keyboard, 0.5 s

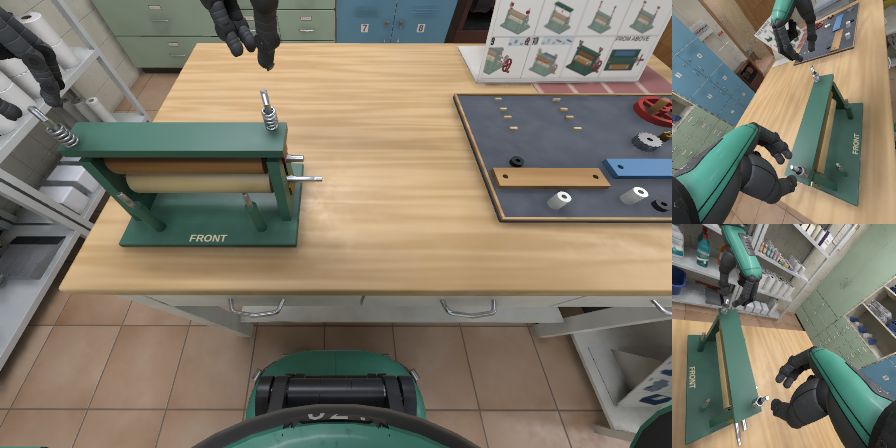R -84 126 280, -5 100 3, -71 -5 70, 22, tips 15 28 124, 24 65 125, 7 65 125, -10 40 66, -22 39 60. L -337 166 254, 3 100 -4, -72 -1 -70, 23, tips 15 -28 125, 23 -66 126, 6 -65 125, -10 -40 65, -21 -39 59. Base. Head 0 46. Camera 379, 0 86 50, 100 0 0

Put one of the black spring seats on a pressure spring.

R> x1 L> r34 x1 little 0 0 1
